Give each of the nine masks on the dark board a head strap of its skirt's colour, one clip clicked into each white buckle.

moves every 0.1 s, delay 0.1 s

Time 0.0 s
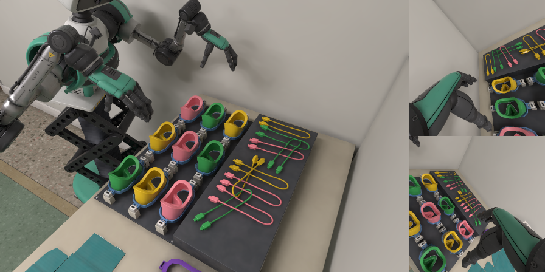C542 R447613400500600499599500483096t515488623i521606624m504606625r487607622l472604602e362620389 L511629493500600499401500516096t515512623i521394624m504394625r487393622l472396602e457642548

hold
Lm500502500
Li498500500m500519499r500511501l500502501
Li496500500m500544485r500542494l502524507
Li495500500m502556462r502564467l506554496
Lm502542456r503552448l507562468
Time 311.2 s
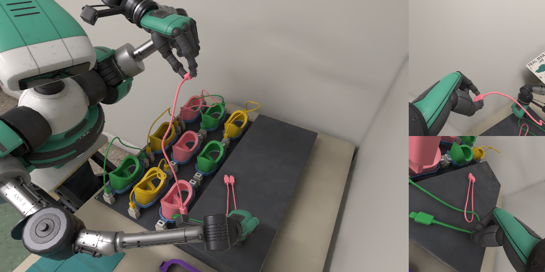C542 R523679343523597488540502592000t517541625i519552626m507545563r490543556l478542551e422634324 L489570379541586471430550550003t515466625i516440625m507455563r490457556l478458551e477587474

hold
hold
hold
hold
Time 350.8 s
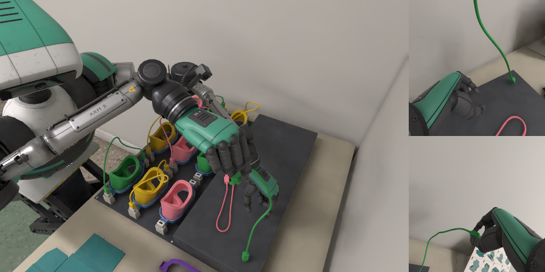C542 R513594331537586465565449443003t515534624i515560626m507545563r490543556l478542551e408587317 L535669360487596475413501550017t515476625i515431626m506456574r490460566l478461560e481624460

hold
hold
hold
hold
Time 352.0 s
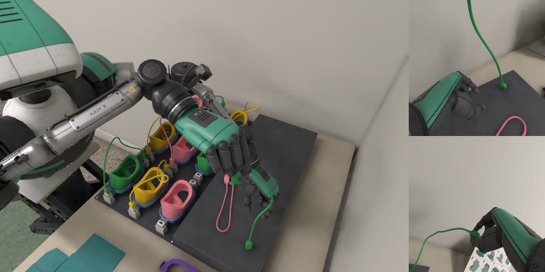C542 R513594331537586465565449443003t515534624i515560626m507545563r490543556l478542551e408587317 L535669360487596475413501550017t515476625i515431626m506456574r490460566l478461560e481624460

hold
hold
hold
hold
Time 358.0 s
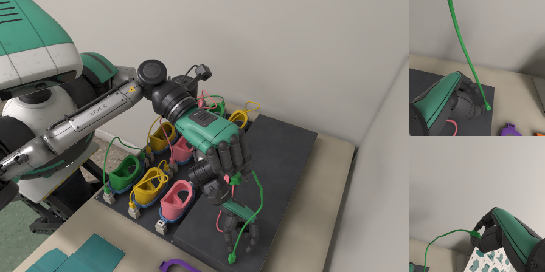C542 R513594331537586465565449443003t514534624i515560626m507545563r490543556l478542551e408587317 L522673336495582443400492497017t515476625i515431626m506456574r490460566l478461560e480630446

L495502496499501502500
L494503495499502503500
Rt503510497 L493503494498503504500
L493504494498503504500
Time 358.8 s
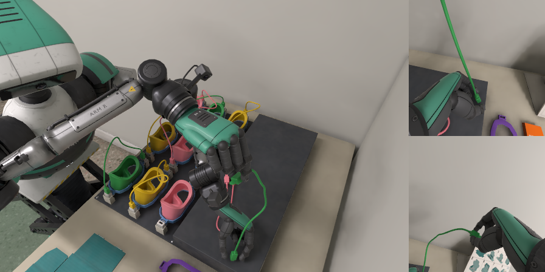C542 R513594331537586465565449443003t515534624i515560626m507545563r490543556l478542551e408587317 L517676332486579440401484502017t515476625i515431626m506456574r490460566l478461560e480632445

L499500500
hold
hold
Rt501511496i502489496 Lt500495500i500504500
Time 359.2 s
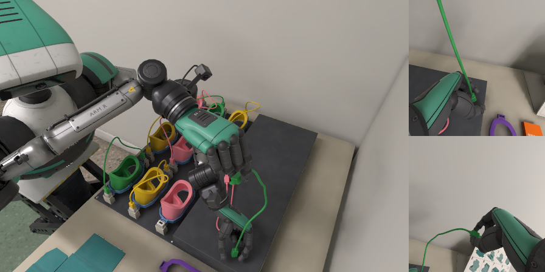C542 R513594331537586465565449443003t515534624i515560626m507545563r490543556l478542551e408587317 L517676332486579440401484502017t515476625i515431626m506456574r490460566l478461560e480632445

Lt500494500i500506500
Lt500494500
Lt500495500i500506500
Lt500495500i501506500
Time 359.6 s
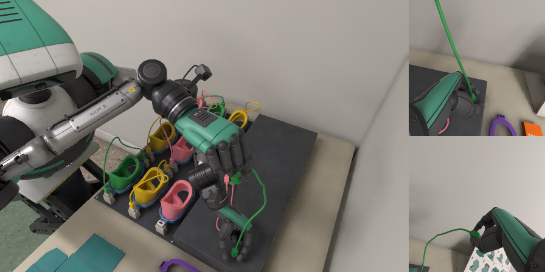C542 R513594331537586465565449443003t515534624i516560625m507545563r490543556l478542551e408587317 L517676332486579440401484502008t515470625i515437626m506456574r490460566l478461560e480632445

Lt500495500i501506500
Lt500495500i501506500
Lt500495500i500506500
Lt499494500i500506500
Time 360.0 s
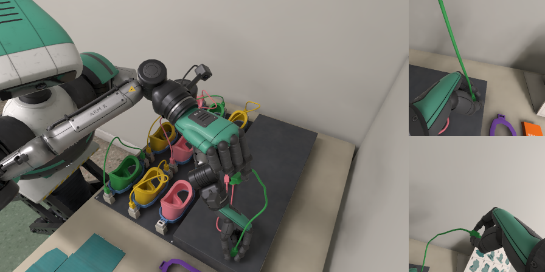C542 R513594331537586465565449443003t515534624i516560625m507545563r490543556l478542551e408587317 L517676332486579440401484502000t515464625i516443626m506457574r490460566l478461560e480632445

Lt500494499i500501499
L500498500t500494500i500500499
L501494502t500494500e501494503
R499501501 L503489507500501500500i500498500e502492507
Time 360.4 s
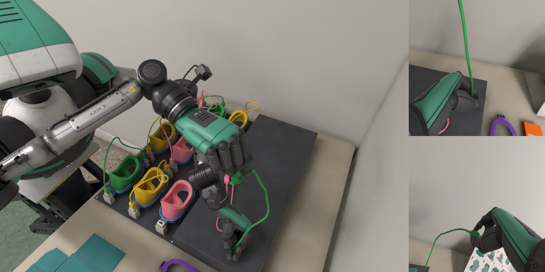C542 R513594331537586465565449443003t515534624i516560625m507545563r490543556l478542551e408587317 L517675332486579440401484502000t515459625i516447626m506457574r490460566l478461560e480631445

R495505501500499500500 L506484516t500495499i500502499e503491516
R490512501501499501500 L508481527501502500500t501492497i502510497m500500499r500500499l501500499e503491526
R482524501503498504500 L509481541503504499500t501490497i502511497m500500497r500500497l501500497e503490537
R475534502504498506500 L510485552505506498500e502491546
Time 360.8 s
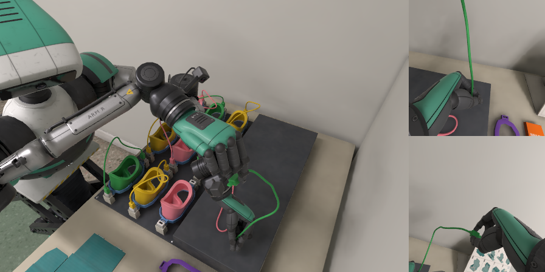C542 R510597331536587466566450444003t515534624i516560625m507545563r490543556l478542551e406588314 L520669340485580441401484504000t515459626i517449626m506457574r490460566l479461559e481628454

R468544502504498507500e483513476 L509490559506508498500t501489497i501510497m500500497r500500497l501500497e498493553
R466549504504497507500e482514476 L508493562506509498500t501488496i501512495m500500497r500500497l501500497e495495552
R469548510505497508500e487512482 L506494561505509497500t501487496i502514495m500500497r500500497e490495553
R475546519505497508500 L505496558505509497500t502485495i503514495m500500497r500500497l500500498e488496548
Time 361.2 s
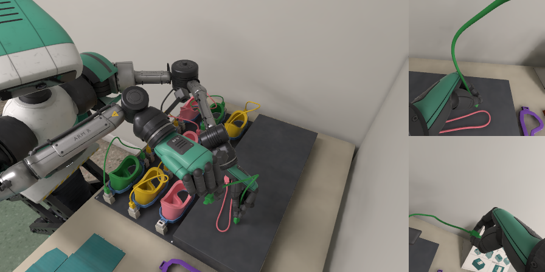C542 R498615333530591472572459444003t515534624i516560625m507545563r490543556l478542551e400594304 L523665363482584449402487513000t514459626i517450625m506456570r490460562l479461555e479625475

R485540532504498508500 L505498554505509497500t502483494i503514494m500500497r500500497l500500498
R493536542504498508500 L505500551505508497500t502481494i502515494m500500497l500499498
R500532551504498507500 L505501548505507497500m500500497r500499497l500499498
R503530555503497507500e532504529 L504501546505507497500m500500497
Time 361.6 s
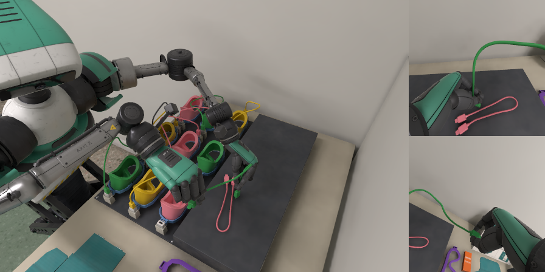C542 R492631346521595479577471444003t515534624i516560625m507545563r490543556l478542551e406598308 L525665385482588457403491523000t510454624i520453625m506456566r490460559l479461553e473625491

R505530557503497506500e532504533 L503501545504507497500t508485495i502513494m500500497l500499499
R504529557503498506500 L503501545504507497500m500499497r499499499
R504531557504498506500 L503502546504507497500l500499499
R505529557504498506500 L504501545504508497500r499499499l500499499
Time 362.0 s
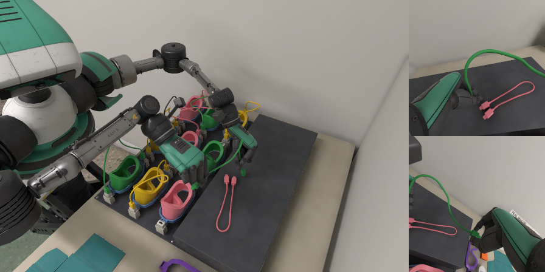C542 R494644369513598483581479445003t515534624i516560625m507545563r490543556l478542551e419601322 L526666403482592464405494532000t508453624i519455624m506455564r490459557l479459552e466625503

R504531556504498507500e526513543 L504500545503508496500r500498499
R503531556503498506500e522516542 L504500546503507496500
R502532554503498506500e521527542 L503500547503507496500
R501533552503498506500e517531540 L503500546503507496500
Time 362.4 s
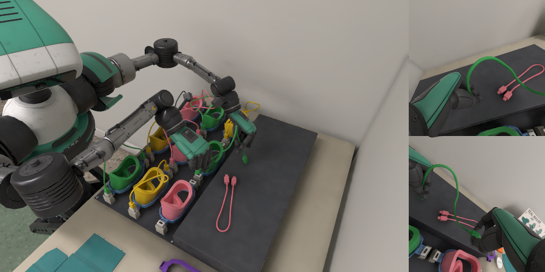C542 R495656392505599488584489447003t515534624i516560625m507545563r490543556l478542551e429608339 L528666422484594470409497541000t508453624i519455624m506454564r490457556l478459551e457624512

R501531545503498505500 L503500541503507497500
R501525538502498504500 L503498535502506497500
R500518527502499503500 L502499525502504498500
R499512518 L501499516501502498500
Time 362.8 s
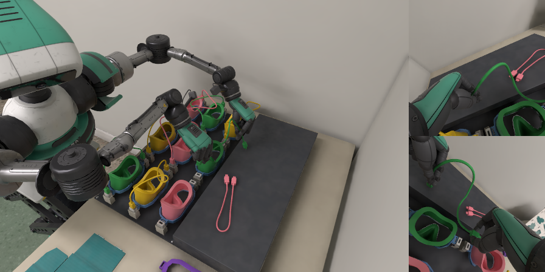C542 R496668409498600491586497449003t515534623i516560625m507545563r490543556l478542551e432616353 L529666438486596474413500549000t508453624i519455624m506454564r490457556l478459551e450623518

hold
R500502502500499500500 L500499502
R500499499
hold
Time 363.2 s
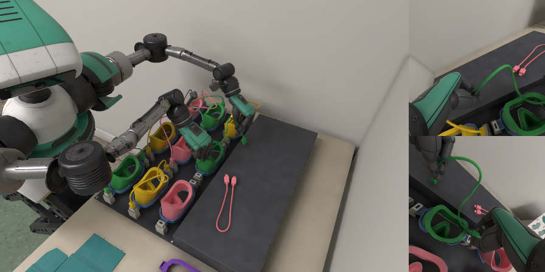C542 R495671412497600491586498449003t515534623i516560625m507545563r490543556l478542551e432617354 L529666441487596475413501550000t508453624i519455624m506454564r490457556l478459551e449623518

hold
hold
hold
hold
